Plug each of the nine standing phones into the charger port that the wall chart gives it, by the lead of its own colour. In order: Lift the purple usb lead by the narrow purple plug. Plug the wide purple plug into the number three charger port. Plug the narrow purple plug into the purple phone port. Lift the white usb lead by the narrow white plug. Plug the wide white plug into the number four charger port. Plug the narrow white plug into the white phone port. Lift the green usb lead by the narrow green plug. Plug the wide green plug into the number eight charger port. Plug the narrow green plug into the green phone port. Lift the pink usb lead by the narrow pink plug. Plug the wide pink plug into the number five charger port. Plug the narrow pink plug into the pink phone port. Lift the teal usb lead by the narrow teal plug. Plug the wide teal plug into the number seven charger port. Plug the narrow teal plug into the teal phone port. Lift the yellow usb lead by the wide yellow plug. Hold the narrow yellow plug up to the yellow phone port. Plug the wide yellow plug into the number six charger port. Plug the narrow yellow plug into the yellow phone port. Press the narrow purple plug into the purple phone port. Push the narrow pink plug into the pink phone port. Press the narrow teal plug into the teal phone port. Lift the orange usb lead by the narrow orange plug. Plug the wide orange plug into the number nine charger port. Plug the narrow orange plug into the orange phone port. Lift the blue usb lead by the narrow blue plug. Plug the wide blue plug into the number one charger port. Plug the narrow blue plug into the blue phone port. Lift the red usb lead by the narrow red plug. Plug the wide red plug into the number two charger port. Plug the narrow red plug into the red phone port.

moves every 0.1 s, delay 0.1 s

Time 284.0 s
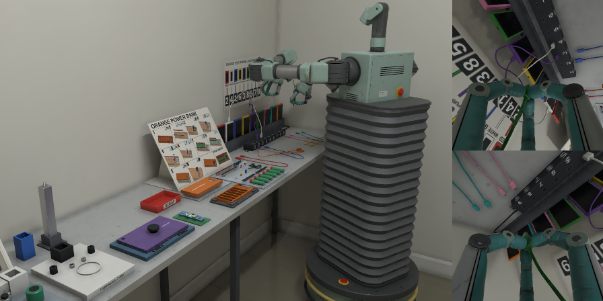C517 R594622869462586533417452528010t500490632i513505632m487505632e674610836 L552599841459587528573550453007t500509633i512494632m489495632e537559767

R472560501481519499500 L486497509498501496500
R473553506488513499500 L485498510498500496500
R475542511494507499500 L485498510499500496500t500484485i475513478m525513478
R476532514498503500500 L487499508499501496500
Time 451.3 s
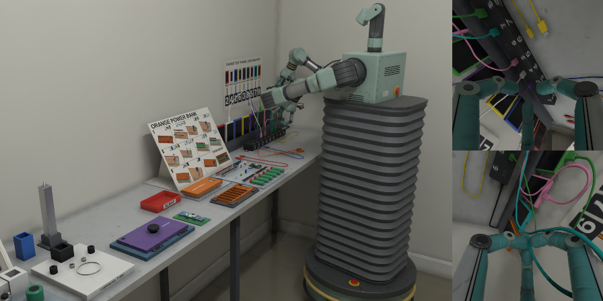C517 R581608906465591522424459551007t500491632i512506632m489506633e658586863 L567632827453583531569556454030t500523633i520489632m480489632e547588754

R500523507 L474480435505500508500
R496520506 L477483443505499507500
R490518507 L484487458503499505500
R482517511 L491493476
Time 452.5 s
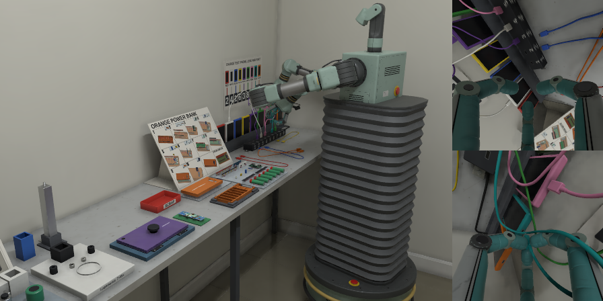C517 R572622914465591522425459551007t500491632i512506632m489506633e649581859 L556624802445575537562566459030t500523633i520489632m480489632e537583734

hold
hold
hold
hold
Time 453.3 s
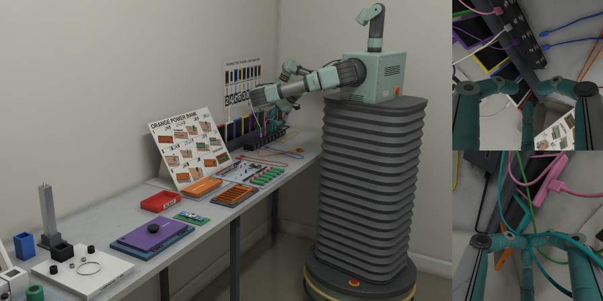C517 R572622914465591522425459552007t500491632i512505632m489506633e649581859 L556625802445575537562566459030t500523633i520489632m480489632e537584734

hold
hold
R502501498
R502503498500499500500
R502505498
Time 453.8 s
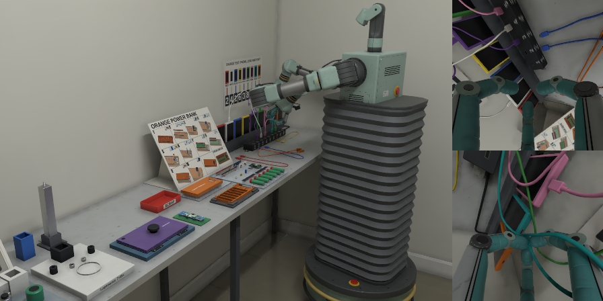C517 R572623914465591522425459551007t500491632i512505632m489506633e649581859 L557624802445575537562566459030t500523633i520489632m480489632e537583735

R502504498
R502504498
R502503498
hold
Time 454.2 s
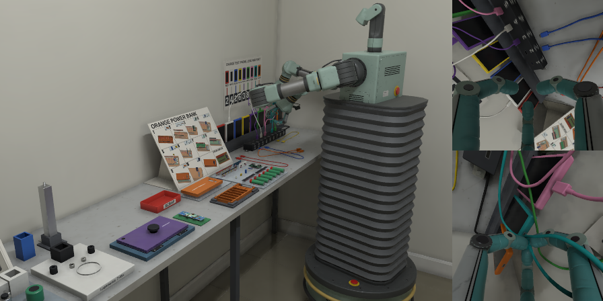C517 R572625914465591521424459551007t500491631i512506633m489506633e649582859 L557624802445575537562566459030t500523633i520489632m480489632e537583735

hold
R502501499
hold
hold
R502503498
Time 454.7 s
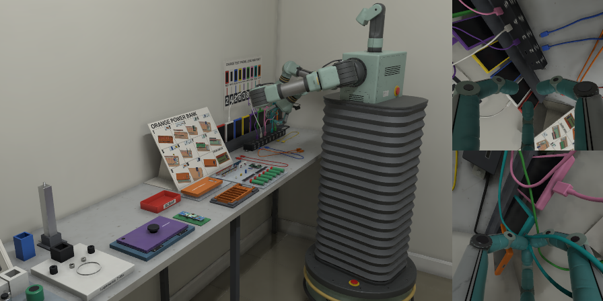C517 R572625914465591521424459551007t500491631i512506633m489506633e649581859 L557624802445575537562566459030t500523633i520489632m480489632e537584735

R503506498
hold
hold
hold
hold
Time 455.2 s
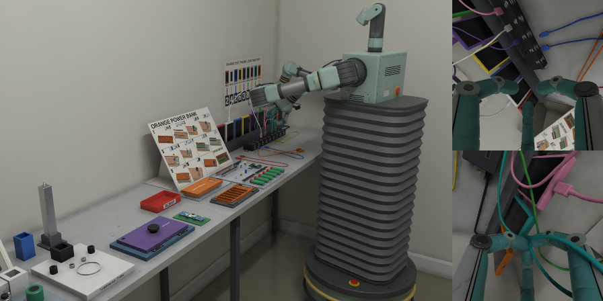C517 R573625914465591522424459551007t500492631i512506633m489506633e649582859 L557624802445575537562566459030t500523633i520489632m480489632e537584735

R502507499
hold
hold
R503507498
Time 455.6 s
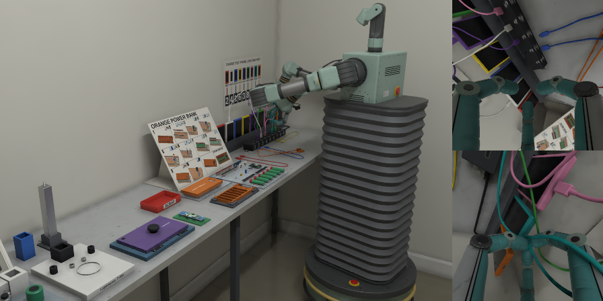C517 R572626914465591522424458551007t500492631i512506633m489506633e649582859 L557624802445575537562566459030t500523633i520489632m480489632e537584735

hold
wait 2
R502510498
R502512498
R503513498
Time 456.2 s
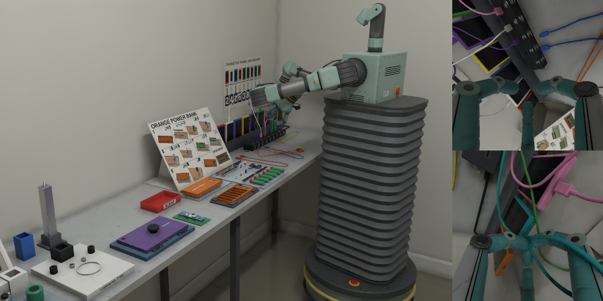C517 R572626914464591522425458551007t500492630i512506633m489507633e649582859 L557624802445575537562566459030t500523633i520489632m480489632e537584735

hold
hold
R503505498
R503502498
R502499499
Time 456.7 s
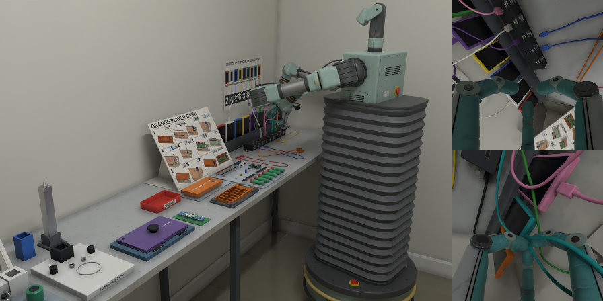C517 R573627914465591522424458551007t500492630i512506633m489507633e649583859 L557624802445575537562566459030t500523633i520489632m480489632e537584735

R502496499
R502496498
Rt500515488i476487477m524486477
hold
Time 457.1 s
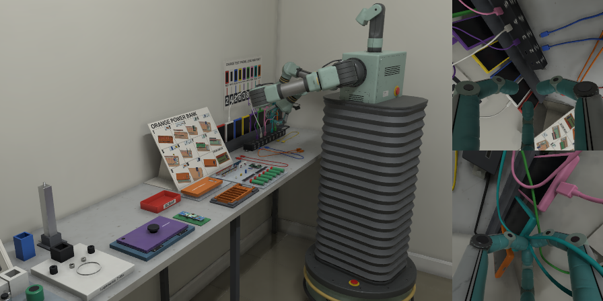C517 R573627914465591521424459551007t500492631i512506633m489506633e649582859 L556624802445575537563566459030t500523633i520489632m480489632e537583735

hold
Rt500513490i478488480m522487480
Rt500505495i487493489m513493489
Rt500495500i499500497m501500497
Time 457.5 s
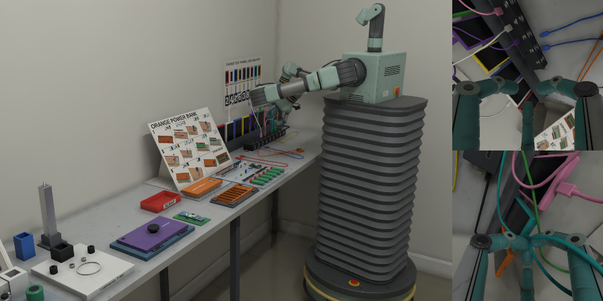C517 R573626914465591521424459551007t500491631i512506633m489506633e649582859 L557624802445575537562566459030t500523633i520489632m480489632e537583735

Rt500491502i503503500m496503500
Rt500491502i504505500m496504500
Rm496504501
Rt500498500m498502500
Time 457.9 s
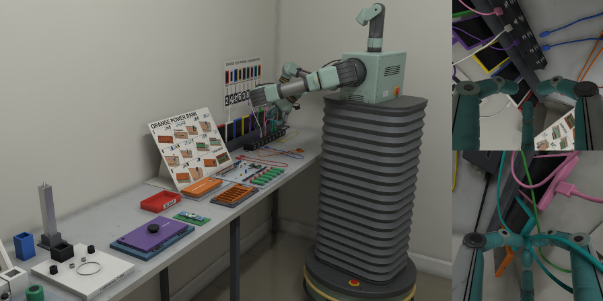C517 R573626914465591521424459551019t500482633i515509632m485509633e649582859 L557624802445575537562566459030t500523633i520489632m480489632e537583735

Rm500501500
R502496498t500498500i502501500m498501500
R503493498
R508486494
R516479489
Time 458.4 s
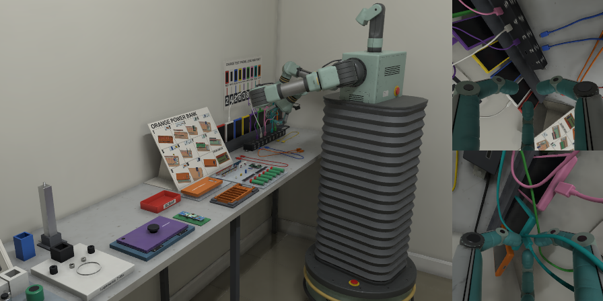C517 R573625914465591521424459551023t500480633i517510632m483510633e650582859 L557624802445575537563566459030t500523633i520489632m480489632e537583735

R525475481500500501500t500498500i502501500m499501500
R533476473
R533481462502500503500t500499500
R526486449504500506500i502501501
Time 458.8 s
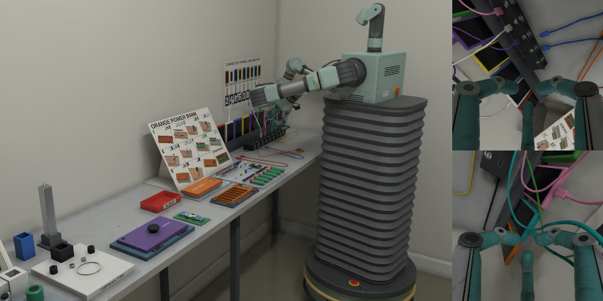C517 R581617908464591522425458551026t500479633i518511632m482511633e661592862 L557624802445575537562566459030t500523633i520489632m480489632e537583735

R516490438506500509500
R507493431508500511500
R501496428509500513500i501500500
R497498428509500514500i500500499
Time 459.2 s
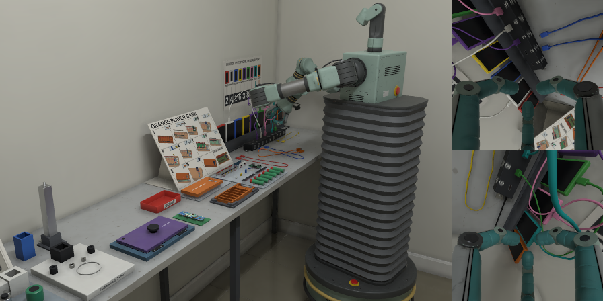C517 R586614887455584530430446547028t500479633i519511633m482511633e670606858 L557624802445575537562566459030t500523633i520489632m480489632e537583735

R495499432508500513500
R495498444507500511500i499499500
R497499459505500508500
R499499477
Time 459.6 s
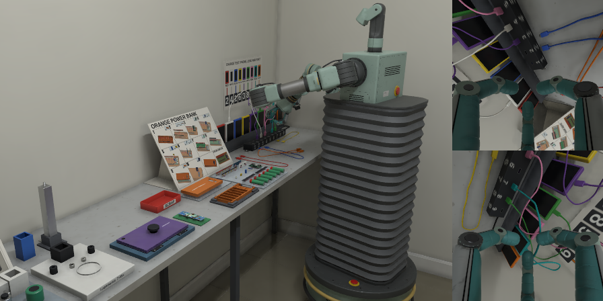C517 R584613866443573538440431541027t500479633i519511633m482511633e671615850 L557624802445575537562566459030t500523633i520489632m480489632e537584735

hold
hold
hold
hold
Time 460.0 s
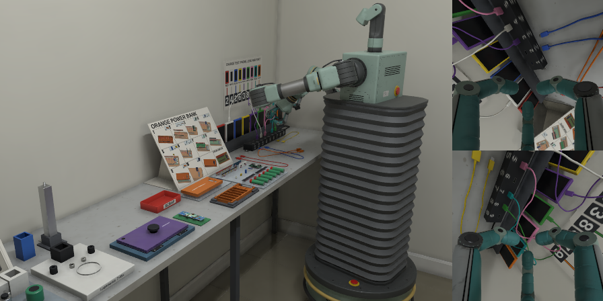C517 R583614862441571539441429540027t500479633i519510633m482511633e671617849 L557624802445575537562566459030t500523633i520489632m480489632e537584735

hold
R500498500
R500499501
hold
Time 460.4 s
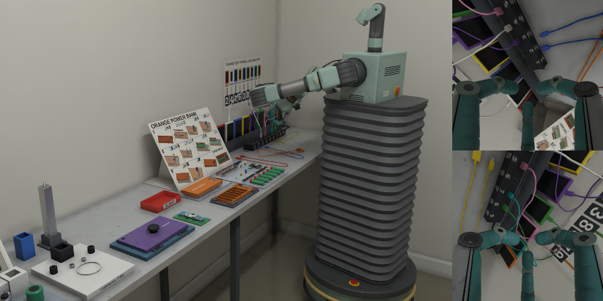C517 R583613862441571539441429540027t500479633i519510633m482511633e671616849 L557624802445575537562566459030t500523633i520489632m480489632e537584735

hold
hold
hold
B498498508
B493495525
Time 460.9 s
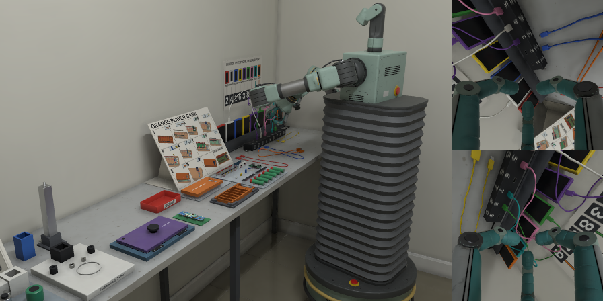C517 R583614862441571539441430540027t500479633i519510633m482511633e670616849 L557624802445575537563566459030t500523633i520489632m480489632e537584734

B489491543
B486489553
B486488554
B488490546
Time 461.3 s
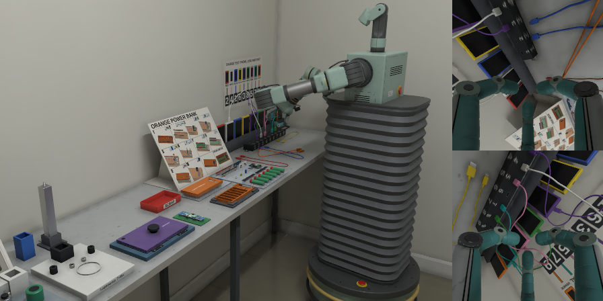C517 R574614850437571531437429532027t500479633i519510633m482511633e662616848 L556624787440575529567566467030t500523633i520489632m480489632e546583715

B492494531
hold
hold
hold
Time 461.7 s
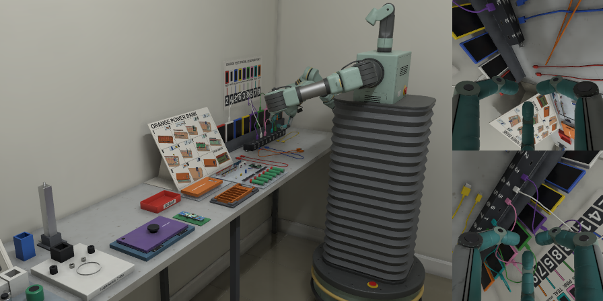C517 R570614842435571526434429527027t500479633i519510633m482511633e659616847 L557624778438575525569566472030t500523633i520489632m480489632e551584708

hold
hold
R503498499505495498500t500498500i501501500m499501500 L502497499t500503500i502498500m498498500
R502500500511488495500 L501497500
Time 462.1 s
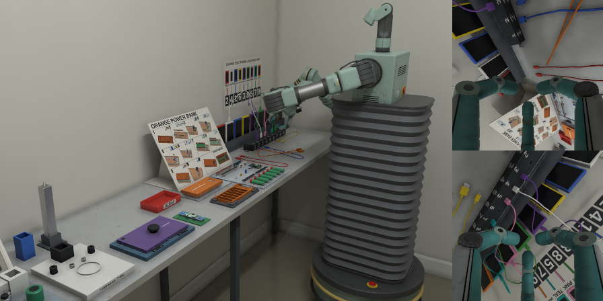C517 R570614843435571526434429527027t500479633i519510633m481511633e659616848 L556624778439575525570566472030t500523633i520489632m480489632e551584708

R502501501518479491500 L499496500500501500500
R502502501523473487500 L498496501
R503502501526469486500 L498495500500502501500
R503502500527467485500 L498495500
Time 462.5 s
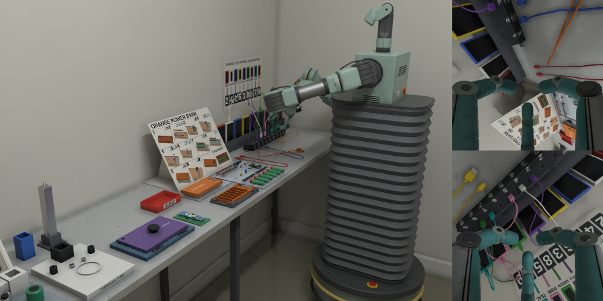C517 R570615843436573526424436493030t500477633i519511633m481512633e660611853 L556624779439575525569566471035t500526633i522487632m478487632e550583707

R504503500527466486500 L498494500501502501500
R503503500527466486500 L498494500
R503503500526466486500 L498495500
R503503500526466485500 L499495500500501501500
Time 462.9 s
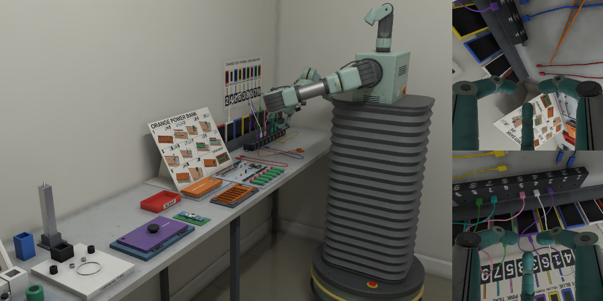C517 R571616843439575525427460444030t500477633i520511633m481512633e661605859 L554622779439574527568567471035t500526633i522487632m478487632e550583706

R503503500526465485500e499486509 L498494500500502501500
R503504501525465486500 L498494500
R503504500525464486500 L498494500501502501500
R503504500524464486500 L498494500
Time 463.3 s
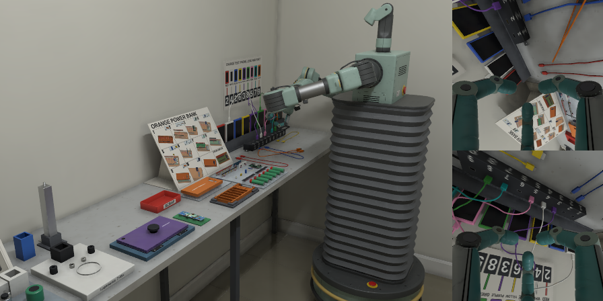C517 R572618843443578524454493411030t500477633i520511633m481512633e661600862 L553621779439574528567568469035t500526633i522487632m478487632e550582705

R503504500524464486500 L498494500501502501500
R503505500523464486500 L497494500
R503505501523463486500 L497494500500502501500
R503506501523463486500e499494503 L497494501
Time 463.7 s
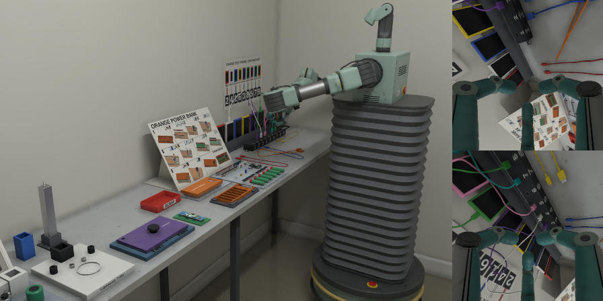C517 R573620844447581523498525403030t500477633i520511633m481512633e661595865 L552619779439573530566568469035t500526633i522487632m478487632e550582703

R503505501522462486500 L497493501500502501500
R504506500521462486500 L497494501501502501500
R504506500521462487500 L497493500501502501500
R503507500520462487500 L497493500501502501500
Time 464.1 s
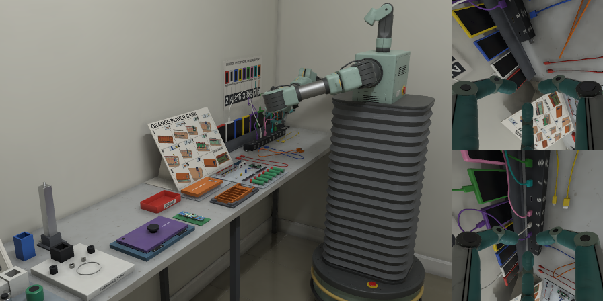C517 R574623844451585521545545423030t500477633i520511633m481512633e660592866 L550617780438572532564569467035t500526633i522487632m478487632e550581702

R503508500519461487500 L497493500500502501500
R503508501519461486500 L497493500500502501500
R503509501518460486500e497497500 L496492501500503501500
R504510501517460486500e497499499 L496491501501503501500
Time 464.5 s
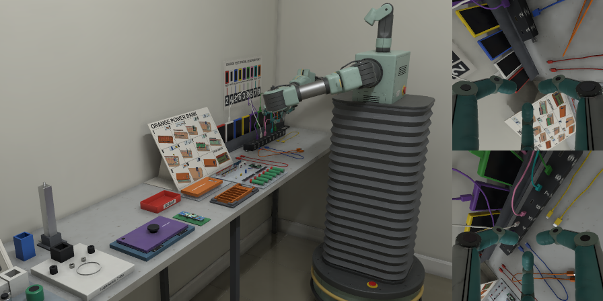C517 R575626844456588519580548464030t500477633i520511633m481512633e660590867 L549615780438571533563570466035t500526633i522487632m478487632e549580700

R504513500516459486500 L495491501501503501500
R504515500515459486500 L494490500501503502500
R504519501513459485500 L491487501501504502500
R505526502510462483500 L490485502501505503500
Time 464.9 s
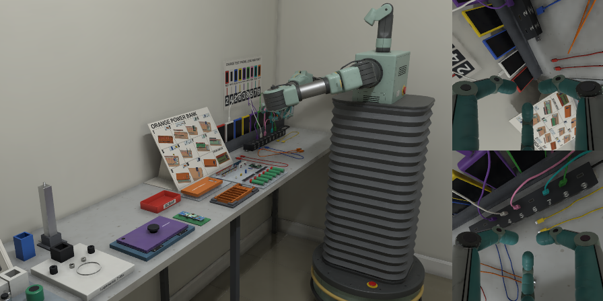C517 R576632845463591516592535516030t500477633i520511633m481512633e659590867 L546613781439570537560571464035t500526633i522487632m478487632e549579698

R506541503503472481500 L491487502501504502500
R507553503496484479500 L494490501501503502500
R506553503494494482500 L497494500
R505542501494498487500
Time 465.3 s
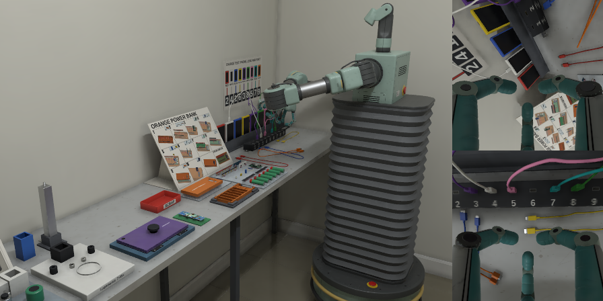C517 R578647845481598509588513546030t500477633i520511633m481512633e655593863 L543609781439568540557573463035t500526633i522487632m478487632e549578695

R503524501497500493500
R503510500
R502502500500500499500
hold
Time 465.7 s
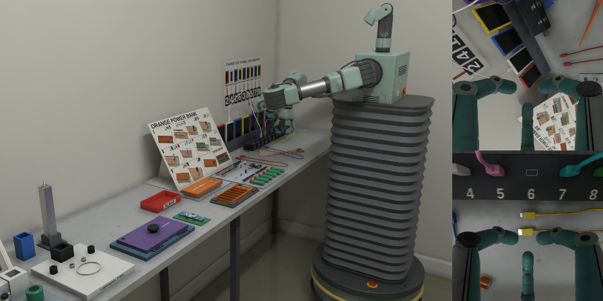C517 R579656846490599505589507546030t500477633i520511633m481512633e653595861 L543608781439568541557573462035t500526633i522487632m478487632e549578695

hold
R499510500498507497500
R497522500495513493500
R498528499495514492500
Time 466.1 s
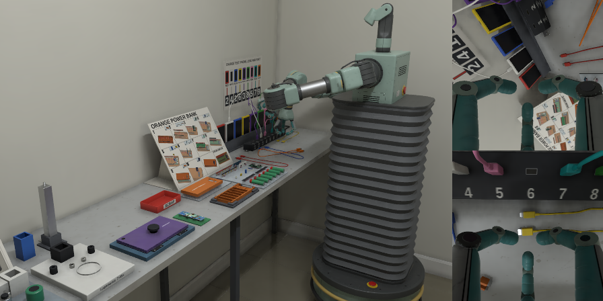C517 R579658846493600504590505542030t500477633i520511633m481512633e651596859 L543608781439568541557573462035t500526633i522487632m478487632e549578695

R499526499497511494500
R500520500
R501514500t500505500i496498500m504497500
R501508500t500506500i495497500m505497500
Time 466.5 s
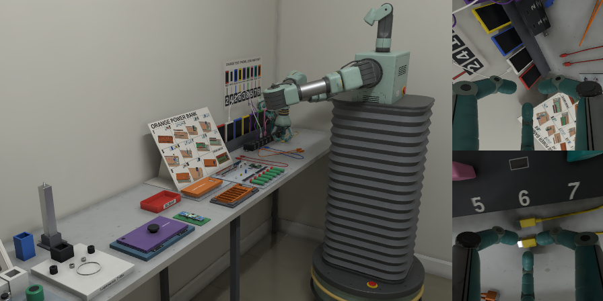C517 R578667846500600500595500531030t500477633i519511633m481512633e648599854 L543609781439568540557573462035t500526633i522487632m478487632e549578695

hold
R501500500t500504500i495497500m505497500
Rt500504500i501500500m500500499
Rt500501499i496498498m503498498
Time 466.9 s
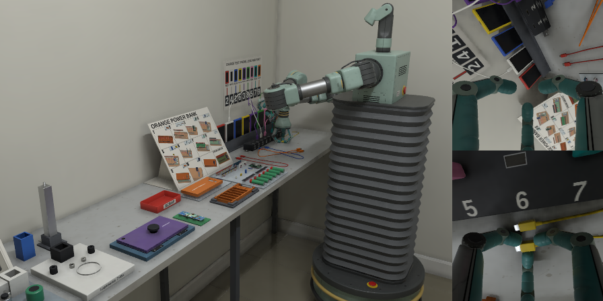C517 R578668846500600500595500531020t500482633i516509633m484509633e648600854 L543608781439568541557573462035t500526633i522487632m478487632e549578695

Rt500504496i491495494m508495494
Rt500507494i486492490m514492490
Rt500508494
Rt500509494i487493491m514492491
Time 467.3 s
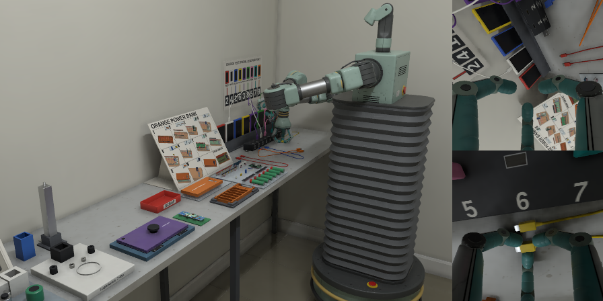C517 R578669846500600500595500531018t500483632i514508631m485509632e648600854 L543609781439568541557573462035t500526633i522487632m478487632e549578695

hold
hold
Re499507494
Re500513490
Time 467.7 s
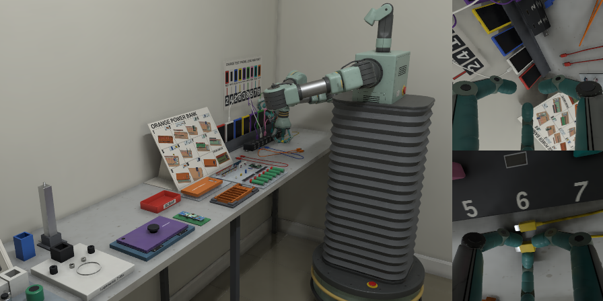C517 R578669846500600500595500531017t500483632i514507631m485509632e648600854 L543608781439568541557573462035t500526633i522487632m478487632e549578695

Re500518486
R501499499500500500500e500519485
Re499519483
Re499519482
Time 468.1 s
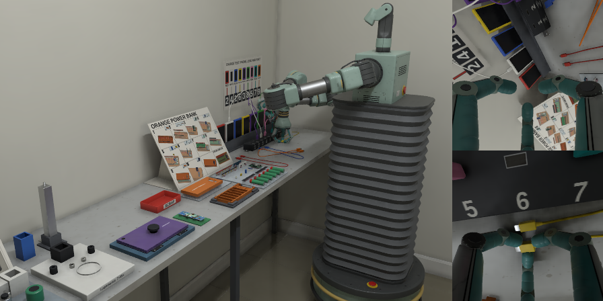C517 R578668846500600500595500531017t500483632i514507631m485509632e649607849 L543609781439568541557573462035t500526633i522487632m478487632e549578695

hold
R502500500
hold
hold
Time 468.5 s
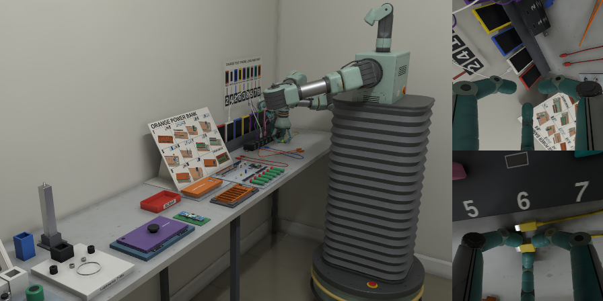C517 R578668846500600500595500531017t500483632i514507631m485509632e649610847 L543608781439568541557573462035t500526633i522487632m478487632e549578695

R502495500
R502489500
R501476500501502502500e499495504
R500464500502504504500 L503498501
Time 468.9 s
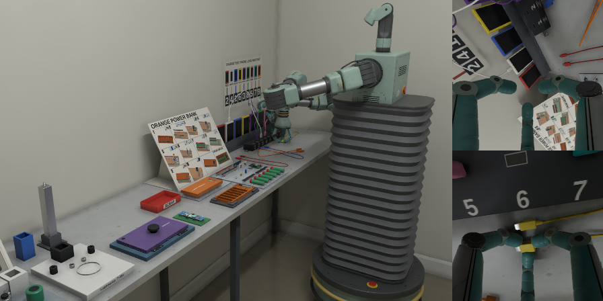C517 R578667846500600500595500531017t500483632i514507631m485509632e649609848 L543609781439568541557573462035t500526633i522487632m478487632e549578695

R501451500504508508500
R501442500507512513500 L504498501
R501432500509517518500 L504499502
R500426499509521523500e511482522 L505499503
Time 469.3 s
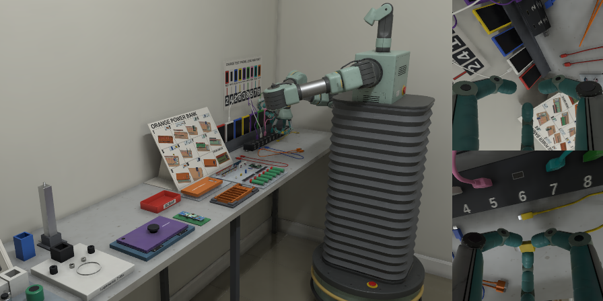C517 R578650846489599507597510521017t500483632i514507631m485509632e653605854 L543608782439568541557573462035t500526633i522487632m478487632e549578696

R500422499509524527500e510482520 L506499503
R500421499508526531500e507484516 L506498503
R499421499506526535500e505485513 L506498503
R499422500504526537500e502489508 L506498504
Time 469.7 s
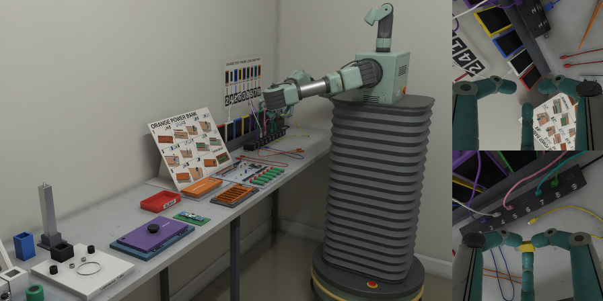C517 R577623846461589525591541496017t500483632i514507631m485509632e657598861 L545608783439568540557573462035t500526633i522487632m478487632e549578698

R499423500502524539500e499492504 L507498504
R499424500501522540500e496497499 L507498505
R498428500499519541500e495503495 L507499504
R498432500497516542500 L507499504
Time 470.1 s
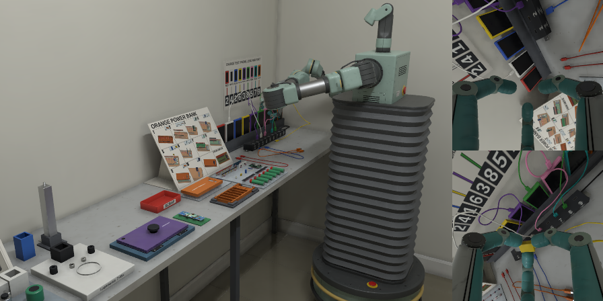C517 R575595847434562543558578476017t500483632i514507631m485509632e656596862 L547608785439568541556573462035t500526633i522487632m478487632e549578701

R498436500496514543500 L507499504
R498437500495511544500 L507499505
R497434500495508544500 L509499506
R497430501495505542500 L511499508
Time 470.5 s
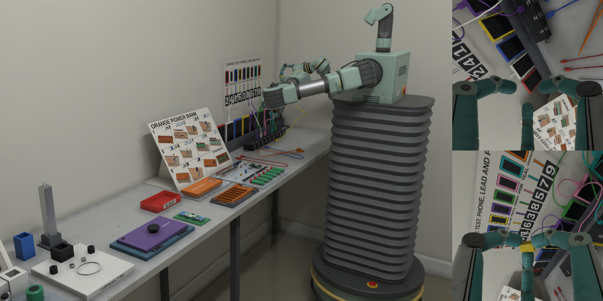C517 R573572848419526553507594466017t500483632i514507631m485509632e656599860 L549609786439568541557573462035t500526633i522487632m478487632e549578704

R497427500496502535500 L515498511
R498426499497501526500 L518498514
R498432496499500515500 L520498515
R498440493 L521499515
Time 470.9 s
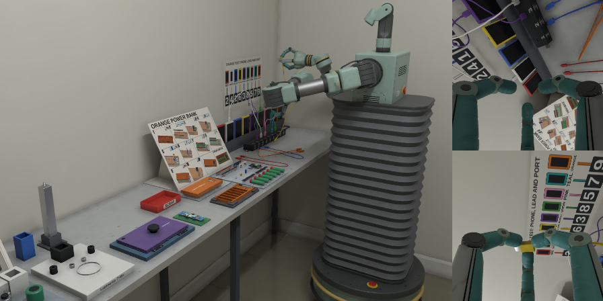C517 R572546848417495555470587462017t500483632i514507630m485509632e649592860 L554608790439568541557573462035t500526633i522487632m478487632e549578712

R498447490 L521499515
R498450487 L522498516
R498451483 L523498517
R497452480 L524498518
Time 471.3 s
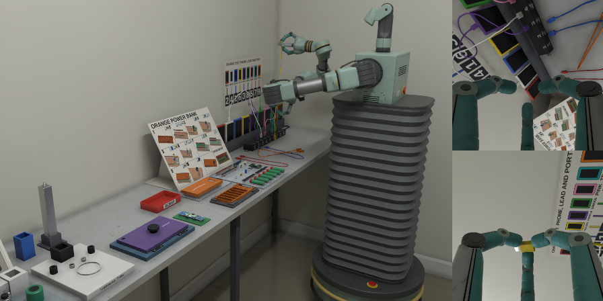C517 R571528845417493555467586462017t500483632i514507630m485509632e637581855 L561609796439568541557573462035t500526633i522487632m478487632e551576722

R497453477 L525499519
R496454475 L526498519
R496455473 L527498520
R496456471 L528498520
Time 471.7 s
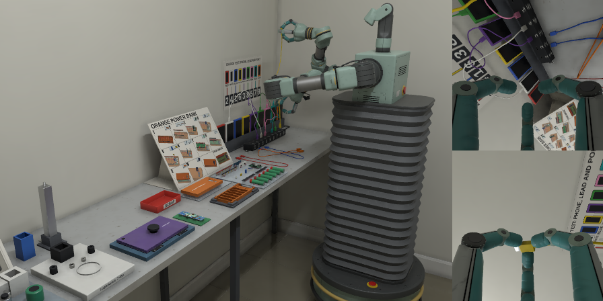C517 R569512837417493555467586462017t500483632i514507630m485509632e625569845 L569609803439568540557573462035t500526633i522487632m478487632e554572735

R497457470 L528498521e512482535
R497459469 L527498520e513483533
R498466473 L524499517e512484528
R499474478 L519499513e510488521
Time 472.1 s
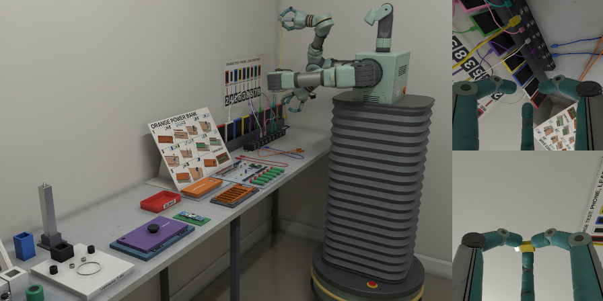C517 R567497827417493555467586462017t500483632i514506630m485509632e617556833 L578608810439568540556574462035t500526633i522487632m478487632e559565747

R500484487 L512498508e506493512
Le502498504
hold
L501499499
